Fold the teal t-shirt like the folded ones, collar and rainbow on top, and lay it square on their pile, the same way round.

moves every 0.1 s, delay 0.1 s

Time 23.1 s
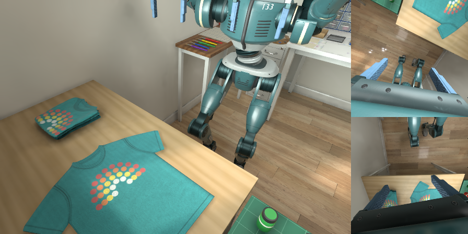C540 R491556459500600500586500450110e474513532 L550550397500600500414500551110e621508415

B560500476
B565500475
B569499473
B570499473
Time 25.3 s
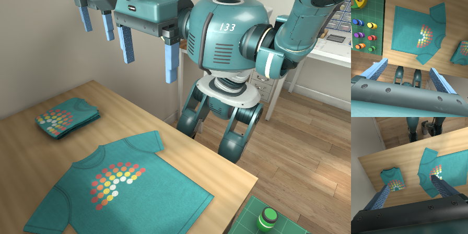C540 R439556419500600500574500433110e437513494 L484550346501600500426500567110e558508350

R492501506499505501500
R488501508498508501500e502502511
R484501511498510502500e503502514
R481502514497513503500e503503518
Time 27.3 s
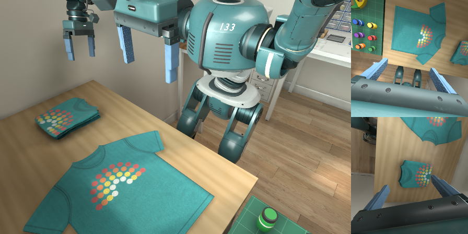C540 R408588444495595471468470410110e437553529 L484550346501600500426500567110e558508350

R515533468496510486500e484539480
R519531464498508486500e483532473
R522527460499507487500e483527468
R525525460501505487500e484522467
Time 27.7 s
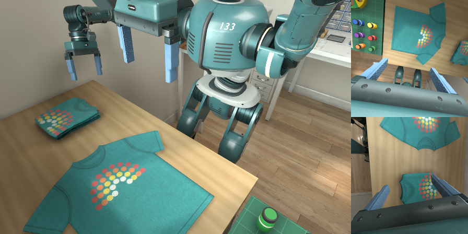C540 R413603432508593464449473418110e431568521 L484550346501600500426500567110e558508350

R526522461504504488500e484517462
R528519461505503491500e485512459
R529516463507502493500e486506457
R528514466508501496500e488501458
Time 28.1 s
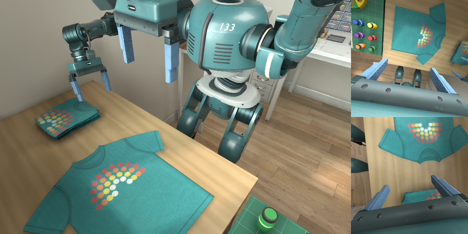C540 R424612415521592467440485421110e424576505 L484550346501600500426500567110e558508350

R526512469508501498500e490496458
R524510473508501500500e492491460
R520509477509501503500e494489461
R517507481509501505500e496485462
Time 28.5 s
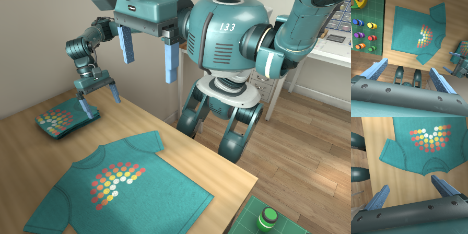C540 R435617401525594477438497421110e420575488 L484550346501600500426500567110e558508350

R514507484508501506500e498483465
R510505487507501507500e499481471
R506505489507502507500e501483472
R504503491506502508500e502482475
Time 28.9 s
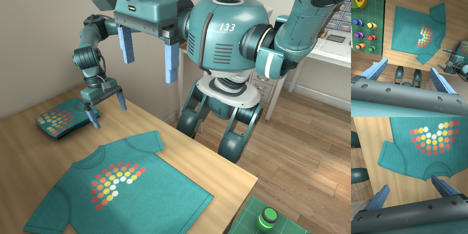C540 R440620394518598488437502422110e418568473 L484550346501600500426500567110e558508350

R502502493505502508500e502483479
R500502495504502507500e503486483
R499502496504502506500e503490485
R499501497503501505500e503489488
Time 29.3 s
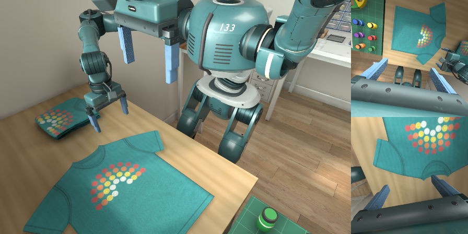C540 R442621390506600497435501424110e419561464 L484550346501600500426500567110e558508350

R499500498502501504500
R499500499
R499500500500500501500
R499500500500500501500
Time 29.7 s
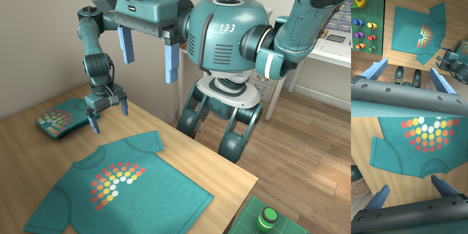C540 R441622389501600500433500425110e420558461 L484550346501600500426500567110e558508350

hold
hold
hold
R500500500500500500460 L502506499500504500460
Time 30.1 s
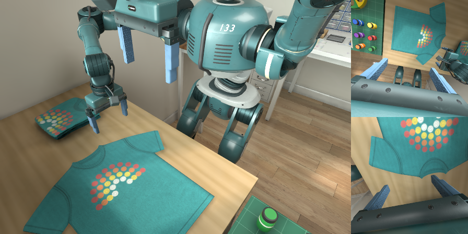C540 R441622389500600500433500425110e420558460 L484550346501600500426500567110e558508350

R500500500500500500460 L505512497500508500460
R501500500500500500460 L507517495500510500460
R501500500500500500460 L507519494500511500460
R500500500500500500463 L508521494500513500464
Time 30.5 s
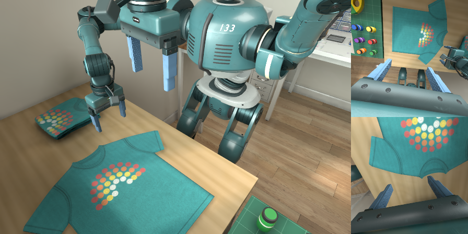C540 R441622389500600500433500425088e420558460 L486555345501600500434500575087e560510347

L509523494500514500500e511507489
L510524493500515500500
L510525493500516500500
L510527492500517500500
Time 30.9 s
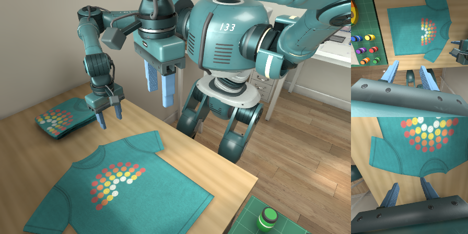C540 R441621389500600500433500425055e420558460 L490565342501600500451500587055e564514342

L511528492500517500500
L512529492500518500500e512513489
L512529492500519500500
L511530491500519500500
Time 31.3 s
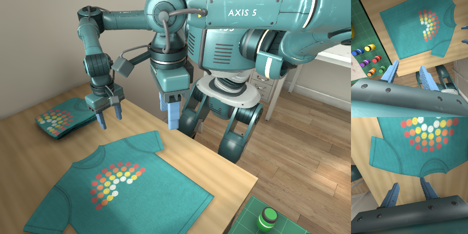C540 R441622389500600500433500425055e420558460 L495576339500600500475500597055e569520337

L512531491500519500500
L512531491500519500500
L512530492500519500500e511514492
L512530492500518500500
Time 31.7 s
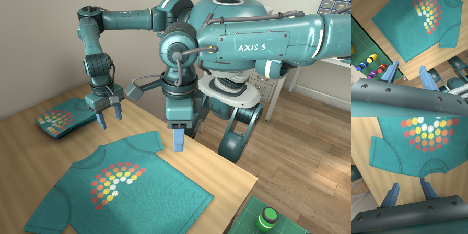C540 R441622389500600500433500425055e420558460 L499589335500600500502500600055e574527332

L512529492500518500500
L512529492500518500500
L511528492499518500500
L510528492499517500500
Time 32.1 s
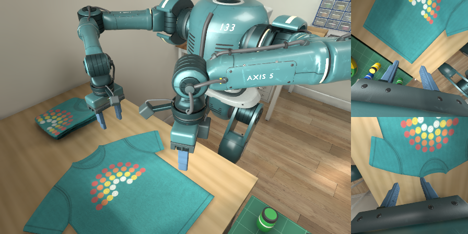C540 R441622389500600500433500425055e420558460 L504601332500600500529500596055e578533329

L510527493500516500500e507511496
L510525493500515500500
L509523493500515500500
L509522494500514500500
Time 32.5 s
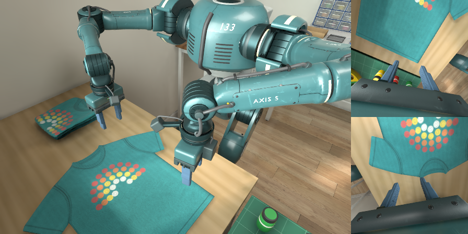C540 R441622389500600500433500425055e420558460 L508611329500600500548500588055e581538327

L508520494500512500500
L507517495500510500500
L505514496500509500500
L504508498
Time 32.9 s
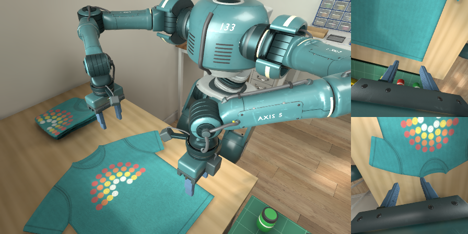C540 R441622389500600500433500425055e420558460 L512620327500600500564500577055e584543326

L501503499
hold
hold
R500506500 L500506500
R500512500 L500512500
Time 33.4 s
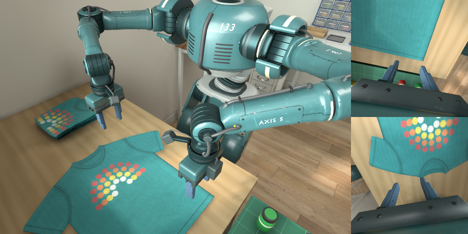C540 R441622389500600500433500425055e420558460 L512622326500600500566500575055e584544326

R500518499 L500518500
R500520498 L500520500e495505499
R500523499 L501523500e493505499
R499524499 L500523500e496509498
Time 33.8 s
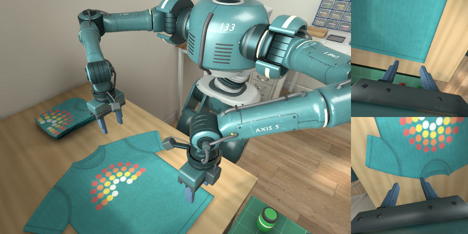C540 R441628389500600500433500425055e420561459 L512628326500600500566500575055e583547325

R500524499 L500524501e494510498
R500524499 L500525500
R500523499 L500524500
R499521499 L500521500
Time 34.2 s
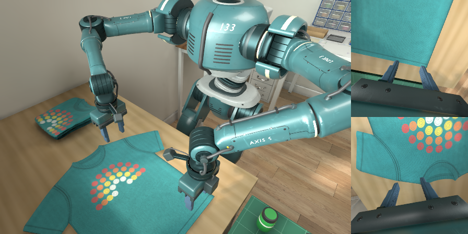C540 R441638388500600500433500425055e421566458 L512638326500600500566500575055e580551324

R500519499 L500518500
R500515499 L500515500
R500509499 L500509500
hold
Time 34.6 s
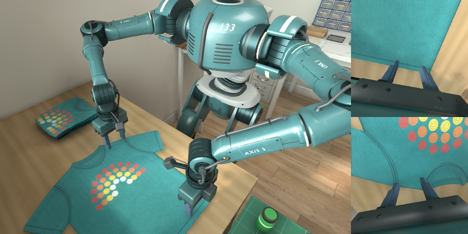C540 R441646388499600500433500426055e421570457 L512646326500600500566499575055e578555324

hold
hold
R500503500 L501504500
R501507500 L501508499
R501509499 L501510499
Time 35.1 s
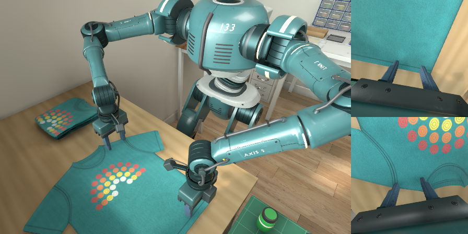C540 R441647388499600500433500426055e421570457 L512648326500600500566500575055e578555324

R501508499 L500509499
R501505500
R501503500
R501504500500500499500
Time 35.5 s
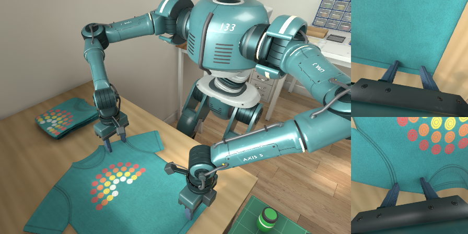C540 R441650388499600500433500426055e422572456 L513651326500600500566500575055e577557324

hold
hold
L500503500
L500504500
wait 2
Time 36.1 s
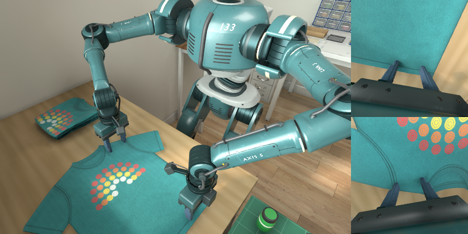C540 R441650388500600500433500426055e422572456 L513651326500600500566500575055e577557324

R501503500500499500492 L500503500500501500492
hold
hold
hold
R500503500501500500493 L501503499500500500493
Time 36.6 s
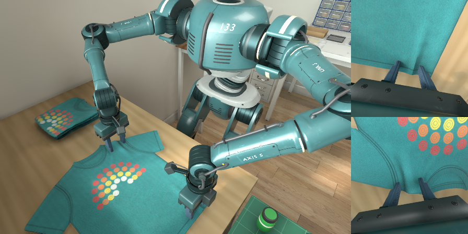C540 R441650388500600500434499425047e422572456 L513651326500600500567500574047e577557324

hold
hold
hold
R500504501500500500493 L500503499500500500493
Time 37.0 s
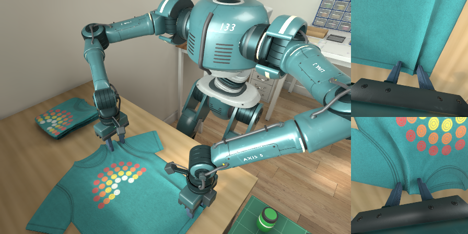C540 R441650388500600500434500425041e422572456 L513651326500600500567500574041e577557324

hold
hold
hold
R500503501500500500493 L501503500500500500493
hold
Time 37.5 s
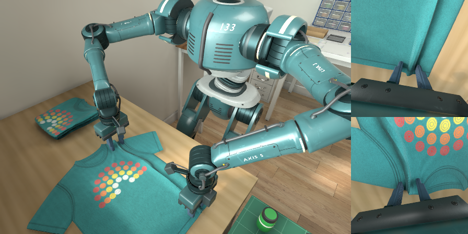C540 R441650387500600500434499425034e422572456 L513651326500600500567500574034e577557324

hold
hold
R500504501501500500493 L500503500500500499493
hold
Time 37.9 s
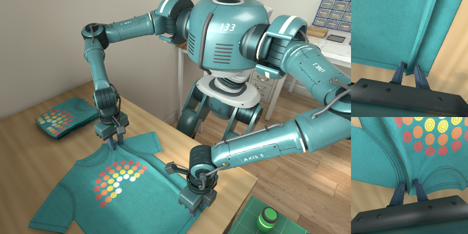C540 R441650388500600499434499425027e422572456 L513651326499600500567500574027e578557324

hold
hold
R500503501500500500493 L500503500500500500493
hold
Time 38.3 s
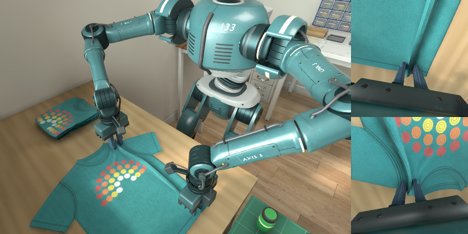C540 R441650388500600500434499425016e422572456 L513651326500600500567500575016e577557324

hold
hold
R500504500501500499495 L500503500500500500495
hold
hold
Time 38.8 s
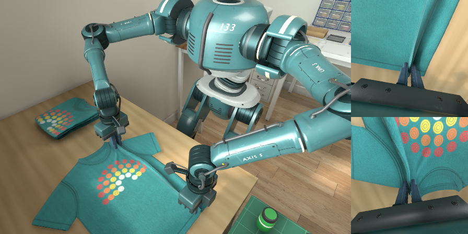C540 R441650388500600499434499425008e422572456 L513651326500600500567500575007e577557324

R500504501500500500497
L501503500500500500495
hold
hold
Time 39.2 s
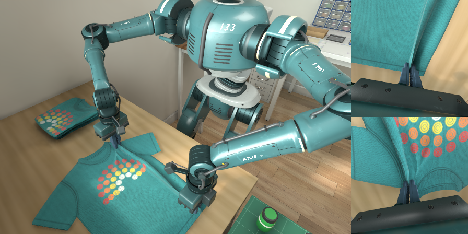C540 R441650387500600499434499425004e422572456 L513651326500600500567500574004e577557324

R500504501501500500500
R500504501501500500490
hold
hold
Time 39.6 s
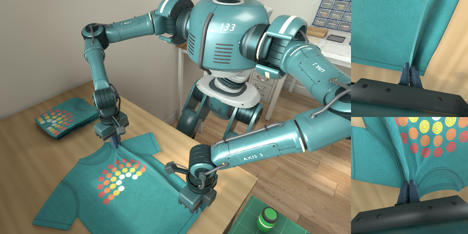C540 R441650387500600499434500425004e422572456 L513651326500600500567501574004e577557324

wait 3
R499497501 L500497499
R499490500 L500490498
R498483499 L499484498
R498480498 L499480498
R497478498e499485499 L498478498
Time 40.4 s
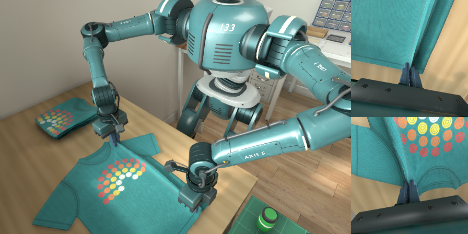C540 R441646387500600500434500425004e421570457 L512647326500600500567500575004e579556324

R496478497e499487500 L497477497
R496477496e499487501 L497476496
R495476496500501501500e500490499 L497476495
R495474494e499487499 L496475494499500501500
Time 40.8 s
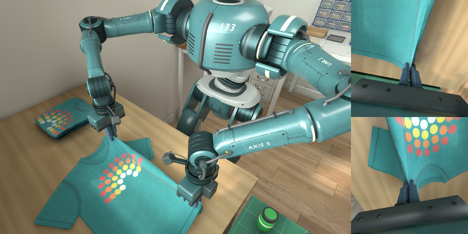C540 R440637386500600500434500425004e421565457 L511638324500600500567500575004e580552324

R494474493499500501500 L495475493
R493475493498500502500 L494474492498500501500
R492474492498500502500 L492474491498500502500
R492476491498500502500 L492475491497500502500
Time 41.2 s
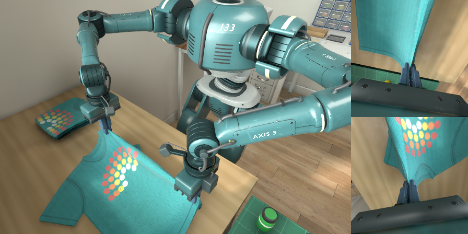C540 R437626384498600498434497425004e421560457 L509627322499600498566502575004e581548325

R491476490498500502500 L492476490497500502500
R491478490497500503500 L492477490497500502500
R491478489497500503500 L491479490497500503500
R491480489497500503500 L491481489497500503500
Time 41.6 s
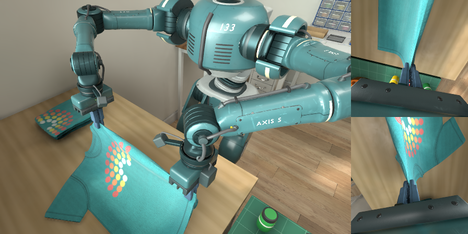C540 R434616380495600495434493426004e421556456 L506617318495600495566507574004e581544326

R490482488497500503500 L490482488497500503500e496491502
R489484488497500503500 L490483489497500503500
R489485489497500503500 L490484489497500503500
R491487489497500503500 L491487489497500502500
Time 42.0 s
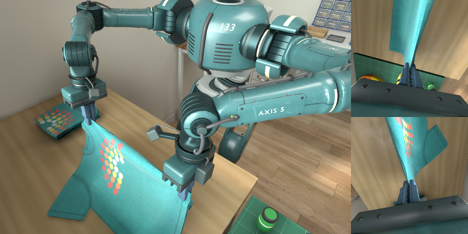C540 R430608375492599491434487426004e422552454 L502609313491599491566513574004e580541326

R492489490497500502500 L492489490497500502500
R495494494498500501500 L495494494
R498497498499500501500
L500500500
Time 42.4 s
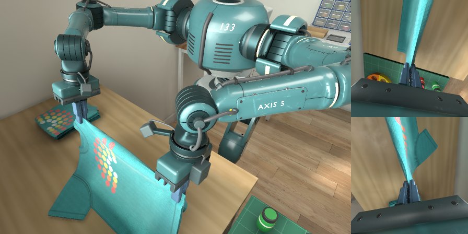C540 R426604372489599487434483426004e423551453 L499605310489599488566517574004e579540327

hold
hold
hold
hold
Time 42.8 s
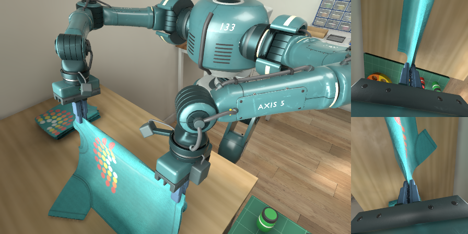C540 R426604371488598487435482426004e423551453 L498605309489599487566517574004e579540327

hold
hold
hold
hold
